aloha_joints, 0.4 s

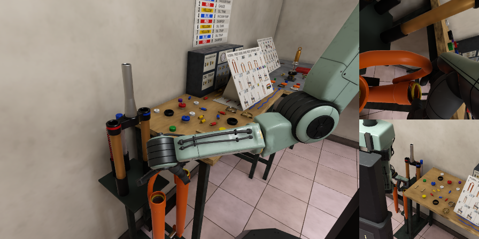R joints -31 14 67 -44 -102 71, 482 73 131, -38 -34 -86, 62 -79 3, 20, tips 22 29 129, 23 83 131, 8 54 75, -13 52 67. Torso joints 715. Base. Camera 300 551 622, 35 -80 -48, -91 -42 3
[-0.533, 0.240, 1.178, -0.760, -1.784, 1.239, 0.18, 0.022, 0.029, 0.129, 0.023, 0.083, 0.131, 0.008, 0.054, 0.075, -0.013, 0.052, 0.067, 0.715, 0.000, 0.000, 0.000]

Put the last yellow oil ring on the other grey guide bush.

[-0.533, 0.238, 1.177, -0.757, -1.778, 1.243, 0.05, 0.023, 0.034, 0.127, 0.024, 0.076, 0.128, 0.008, 0.053, 0.076, -0.013, 0.052, 0.067, 0.715, 0.000, 0.000, -0.001]
